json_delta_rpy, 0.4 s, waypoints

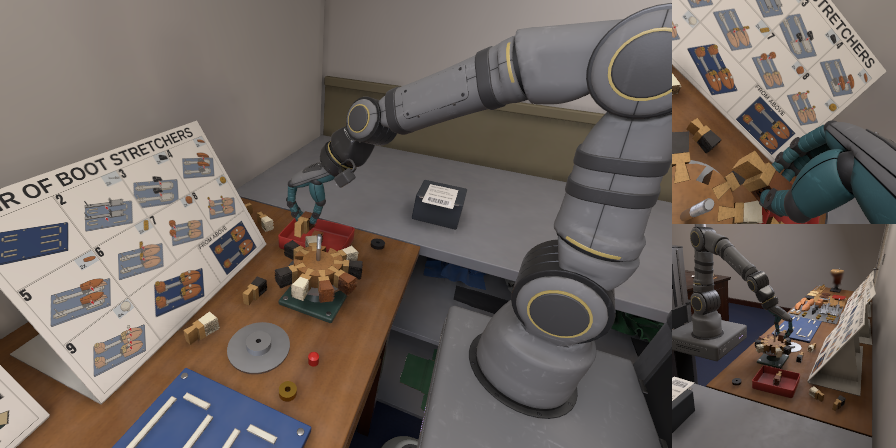R 459 -78 148, -1 0 -100, 100 -2 -1, 13, tips 13 26 104, 19 50 105, 5 52 105. Base. Camera 209 430 486, 30 -80 -53, -92 -38 6

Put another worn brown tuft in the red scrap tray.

{"arm": {"position": {"x": 15.0, "y": -39.4, "z": -9.5}, "rotation": {"roll": -0.1, "pitch": 0.0, "yaw": -39.5}, "grip": 0.00, "thumb": {"thumb_x": 1.2, "thumb_y": 16.2, "thumb_z": -5.1}, "index": {"index_x": -0.3, "index_y": -7.0, "index_z": -2.1}, "middle": {"middle_x": -0.4, "middle_y": -8.9, "middle_z": -3.7}}, "base": {"forward": -0.1, "left": 0.0, "turn_left": 0.0}}
